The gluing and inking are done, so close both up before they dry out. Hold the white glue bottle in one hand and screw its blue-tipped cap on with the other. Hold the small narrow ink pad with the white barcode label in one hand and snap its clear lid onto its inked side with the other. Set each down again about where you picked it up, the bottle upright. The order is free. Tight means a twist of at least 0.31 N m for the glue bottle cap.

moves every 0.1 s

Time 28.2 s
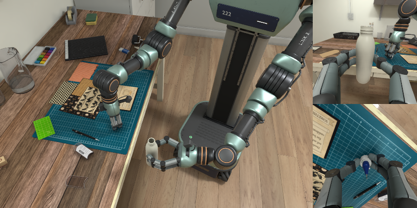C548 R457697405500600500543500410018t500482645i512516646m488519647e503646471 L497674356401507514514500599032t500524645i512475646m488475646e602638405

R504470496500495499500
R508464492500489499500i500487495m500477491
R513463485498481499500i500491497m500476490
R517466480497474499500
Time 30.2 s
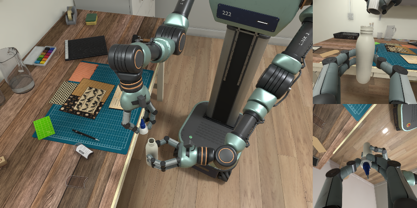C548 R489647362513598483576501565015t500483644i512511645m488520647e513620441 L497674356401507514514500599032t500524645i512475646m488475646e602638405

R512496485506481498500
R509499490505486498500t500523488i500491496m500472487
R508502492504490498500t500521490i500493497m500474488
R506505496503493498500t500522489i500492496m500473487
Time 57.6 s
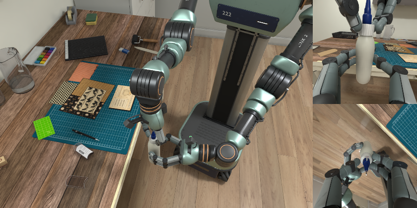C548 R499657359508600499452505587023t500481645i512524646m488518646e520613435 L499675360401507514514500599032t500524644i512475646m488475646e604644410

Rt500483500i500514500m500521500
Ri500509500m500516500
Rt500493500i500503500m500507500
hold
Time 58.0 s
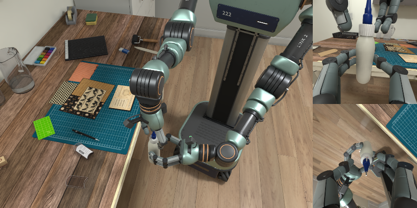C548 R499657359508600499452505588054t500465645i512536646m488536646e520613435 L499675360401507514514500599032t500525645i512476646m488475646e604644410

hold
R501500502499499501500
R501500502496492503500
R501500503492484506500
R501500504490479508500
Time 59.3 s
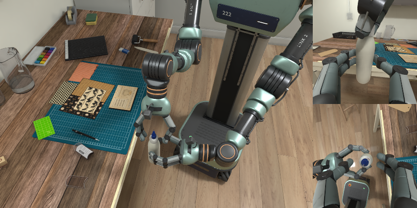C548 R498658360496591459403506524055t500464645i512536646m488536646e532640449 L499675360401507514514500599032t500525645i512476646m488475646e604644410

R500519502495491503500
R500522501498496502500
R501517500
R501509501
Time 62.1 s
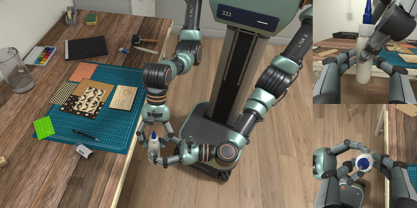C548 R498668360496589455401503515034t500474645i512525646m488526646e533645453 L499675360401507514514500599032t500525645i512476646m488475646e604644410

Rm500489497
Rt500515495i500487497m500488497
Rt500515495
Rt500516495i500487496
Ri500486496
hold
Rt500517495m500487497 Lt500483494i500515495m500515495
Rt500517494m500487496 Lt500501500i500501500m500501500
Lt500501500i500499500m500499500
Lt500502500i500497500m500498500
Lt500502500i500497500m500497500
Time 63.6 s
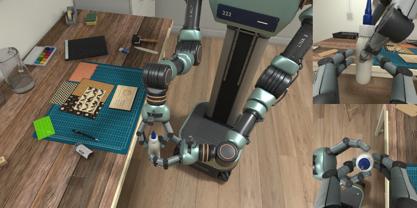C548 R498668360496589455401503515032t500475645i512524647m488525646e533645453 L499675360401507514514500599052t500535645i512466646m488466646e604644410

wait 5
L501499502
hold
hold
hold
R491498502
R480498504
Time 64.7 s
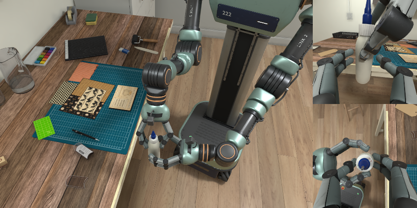C548 R497668360496589455401503515032t500475645i512524647m488525646e532645453 L499675360401507514514500599053t500536645i512466646m488465646e604644410

R467499509500503500500 L501499501
R459500513501506499500
R453500518501509499500
R452500521501511500500
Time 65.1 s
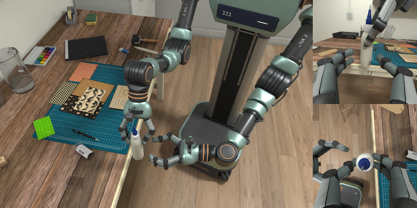C548 R484668364494590457402504521032t500475645i512524647m488525646e520644456 L499675360401507514514500599053t500536645i512466646m488465646e604644410

R453501522502513500500
R453500522502513500500
R452500522501513500500
R452500521501513501500
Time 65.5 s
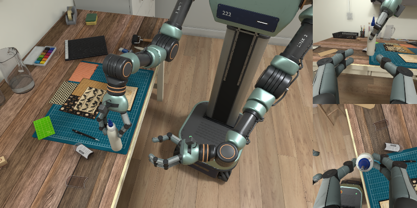C548 R460669374486591461409504540032t500475645i512524647m488525646e507643462 L499675360401507514514500599053t500536645i512466646m488465646e604644410

R453500521501513501500
R452500522501513501500
R453500522501513501500
R453500522500513501500
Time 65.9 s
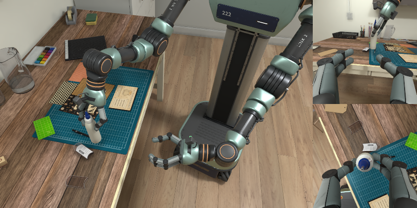C548 R440670383479591466418502557032t500475645i512524647m488525646e497639466 L498675360401507514514500599053t500536645i512466646m488465646e604644410

R453500522500513501500
R452500522500514501500
R454500521500513501500
R456500520500512502500
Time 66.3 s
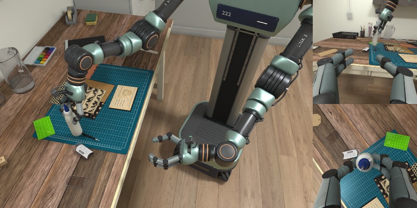C548 R419671392472591470430502572032t500475645i512524647m488525646e488632468 L498675360401507514514500599053t500536645i512466646m488465646e604644410

R462502518499511502500
R470506515499509502500
R482513509500505501500
R493518504500502501500
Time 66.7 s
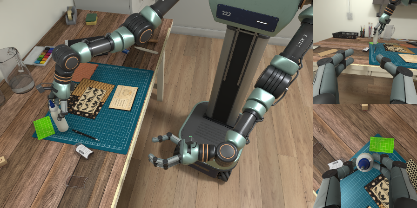C548 R406674398467591474440501580032t500475645i512524647m488525646e483626468 L498675360401507514514500599053t500536645i512466646m488465646e604644410

R500516501
R502512501
R502505501
hold
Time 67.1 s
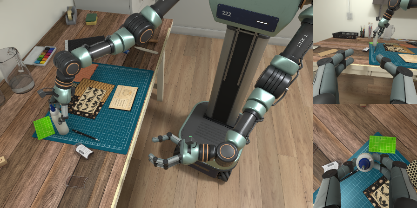C548 R405679398466590473440501580032t500476645i512524647m488525646e483626468 L499675360401507514514500599053t500536645i512466646m488465646e604644410

hold
hold
R502501501t500508498i500493498m500493498 Lt500509500i500491500m500491500
R502499501t500499500i500499500m500499500 Lt500517500i500483500m500483500
Rt500499500i500501500m500501500 Li500484500
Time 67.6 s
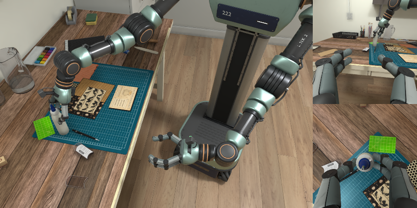C548 R405679398466590473440501580033t500475645i512525647m488525646e483626468 L499675360401507514514500599061t500540645i512462647m488461647e604644410

R503498501t500498500i500503500m500503500 Lt500510500
R504491502t500497500i500504500m500504500
R504481503t500492500i500509500m500508500 L502498501501500500500
R504468504t500484500i500516500m500516500 L502495500507499500500
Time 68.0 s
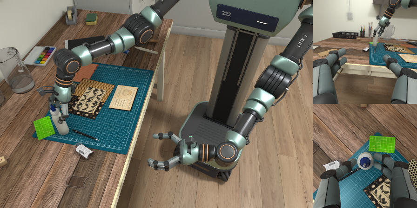C548 R406676398466590473440501580042t500470645i512530647m488530646e483627469 L498675360401507514514500599087t500553645i512449647m488449646e604644410

R506459504t500482500i500518499m500517500 L502493499514499500500
R507453505m500513500 L501490498521498499500
R508452503i500507500 L501489497526498498500
R509455496499497501500t500497500 L501488497530498498500
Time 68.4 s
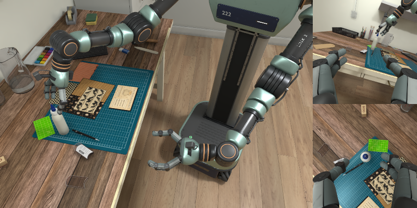C548 R408659400466590473440501580075t500453645i512546646m488546647e482626470 L498672359401505513511472595087t500553645i512448646m488449646e604644410

R512463485497493502500 L502487497531498499500
R516478471494487504500 L502487497532498499500
R518493461493483505500 L502487497532499499500
R519501456492482507500 L502487497532499499500
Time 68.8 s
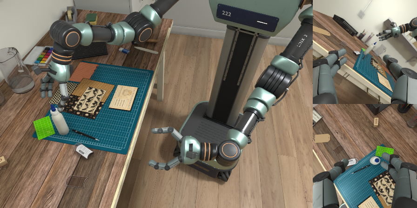C548 R412649391467587464430503571078t500452645i512547647m488546647e483625467 L498668357401502512508437577087t500553645i512448646m488449646e605644410

R519502454491482508500 L502486497532499499500
R519502456491483508500 L502487498532499498500
R519502455491483509500 L502487498533500499500
R518501456491484510500 L502487498532500499500
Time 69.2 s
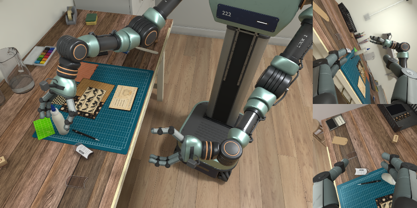C548 R420650369470577444412501548078t500452645i512547647m488547647e488625461 L499662355401499511505407536087t500553645i512448646m488449646e605645410

R518502456491484510500 L502487497532500499500
R518502459491485510500 L502487498531501499500
R517501462492487510500 L503487498532501499500
R513501471493490508500 L503486498532501499500
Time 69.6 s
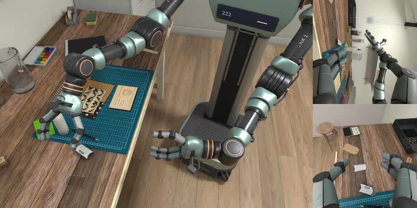C548 R427651351473565429405492529078t500452645i512547647m488547647e492622455 L499657354401495511504401490087t500553645i512448646m488449646e605645410

R509499479495493506500 L503487499531501499500
R506500490497496503500 L502487499532502500500
R503498498 L502487499532502500500
L503486498532502499500
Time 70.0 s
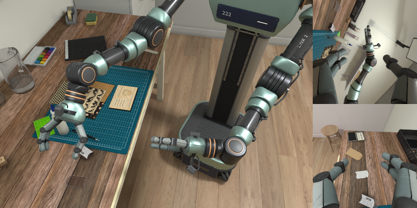C548 R429652345475560424403488523078t500452645i512547647m488547647e493620452 L499652353401492510502415447087t500553645i512448646m488449646e605645410

L503487499531503499500
L503486499532503500500
L503487499532503500500
R502499501 L503488499530503499500
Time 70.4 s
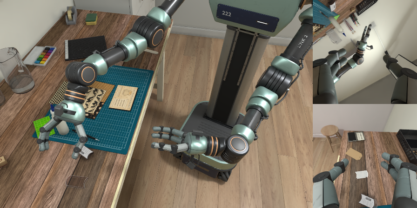C548 R429652345475560424403488523078t500452645i512547647m488547647e493620452 L500647352401489509498447415087t500553645i512448646m488449646e606645410

L503488500527503499500
L502490500522503500500
L502492500516502500500
L502495500509501500500
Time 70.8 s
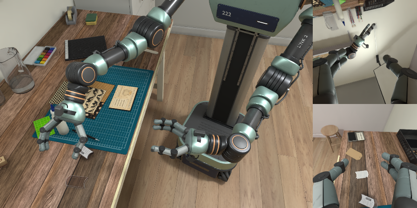C548 R429652345475560424403488523078t500452645i512547647m488547647e493620452 L501643352401487509494477403087t500553645i512448646m488449646e606645410

hold
hold
hold
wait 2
R502498502
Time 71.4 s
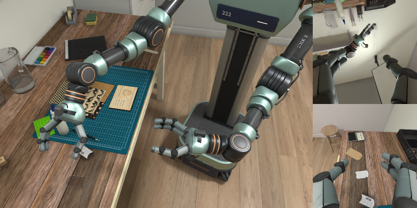C548 R429652345475560424403488523078t500452645i512547647m488547647e493620452 L501643351401486509494480402087t500553645i512448646m488449646e606645411

hold
hold
hold
R502500501 L501500501
R502504501e500501498 L501505501e499503497
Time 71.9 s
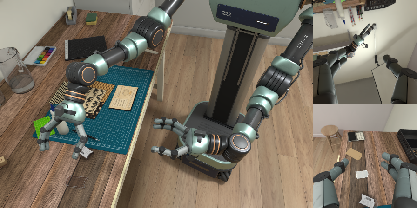C548 R429652345475560424403488523078t500452645i512547647m488547647e493620452 L501644351401486509494480402087t500553645i512448646m488449646e606645411

R502511501e500509498 L501511501e499510497
R502518501e500515498 L501518501e499517497
R501523501e500518498 L501522501e499519497
R501526501e500519498 L501526501e500520497
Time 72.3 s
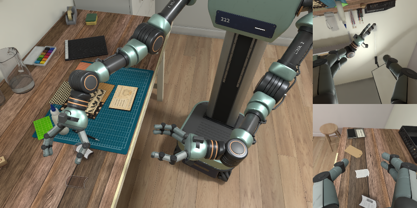C548 R429661345475560424403488523078t500452645i512547647m488547647e493626452 L501652352401486509494480402087t500553645i512448646m488449646e606652410

R501523501e500519498 L502523501e500520497
R502519502e500519498 L502521501e500520497
R502518502e500518499 L502520501e499519497
R502518502e500517498 L501519501e499518497
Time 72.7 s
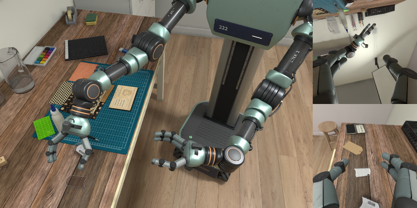C548 R429670345475560424403488523078t500452645i512547647m488547647e493636452 L501662352401486509494480402087t500553645i512448646m488449646e606661410

R501519501e499517498 L501519501e499518497
R501518501e499517498 L501518501e499518497
R502519501e500517498 L501519501e499519497
R502518501e500518498 L501518501e499519498
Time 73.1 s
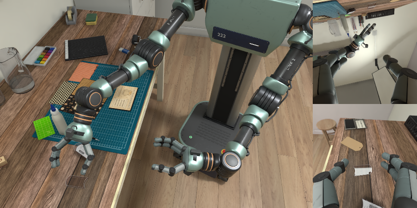C548 R429679345475560424403488523078t500452645i512547647m488547647e493644452 L501671352401486509494480402087t500553645i512448646m488449646e606669410

R502519501e500518498 L501520501e499519497
R501518501e499518498 L501519501e499519498
R501519501e499518499 L501519501e499519498
R501517502e499519499 L501517501e499520498
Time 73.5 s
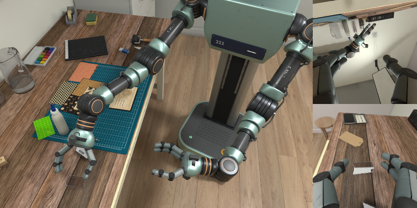C548 R429688345475560424403488523078t500452645i512547647m488547647e493653452 L501679352401486509494480402087t500553645i512448646m488449646e606678410

R502512502e499517499 L501512501e499518498
Re499508498 L502504501e499510498
R502500501 L502500501
hold
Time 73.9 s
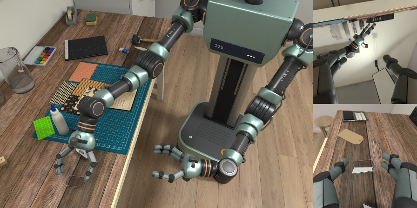C548 R429690345475560424403488523078t500452645i512547647m488547647e493658452 L501681352401486509494480402087t500553645i512448646m488449646e606684411

hold
hold
R501507501t500503500i500498500m500497500
R501514501t500504500m500498500
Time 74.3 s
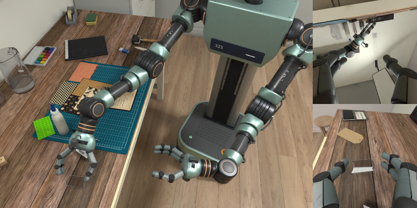C548 R429692345475560424403488523076t500453645i512547647m488546647e493658452 L501682352401486509494480402087t500553645i512448646m488449646e606684411

R501518502t500509500i500494500m500493500
R500517502t500502500i500499500m500498500
R501514502t500499500i500499500m500500501
R501509501m500502500
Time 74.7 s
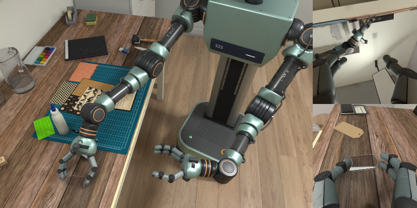C548 R429699345475560424403488523070t500457645i512544647m488543647e493657452 L501682352401486509494480402087t500553645i512448646m488449646e606684411

R502505502500499501500t500497500
hold
hold
hold
